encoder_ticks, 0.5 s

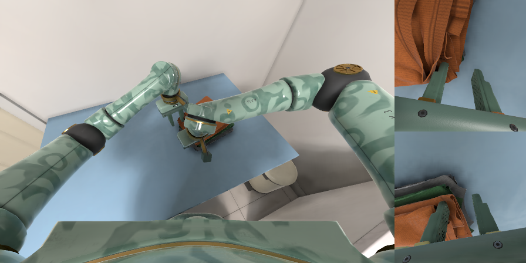R joints 94 14 -104 113 -142 87 48, 411 17 60, 23 14 -96, -52 85 -1, 35. L joints 64 16 -54 86 108 -137 -41, 516 87 59, -4 -3 -100, -53 85 -1, 35. Torso joints 283. Base. Head 0 56. Camera 159 0 506, 56 0 -83, 0 -100 0
3121,2212,864,3338,433,3040,2589,35,2775,2229,1428,3029,3274,484,1577,35,283,0,0,2048,2048,2685

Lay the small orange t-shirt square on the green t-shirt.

3119,2201,864,3335,431,3044,2594,35,2771,2240,1426,3038,3279,483,1578,35,283,0,0,2048,2049,2685
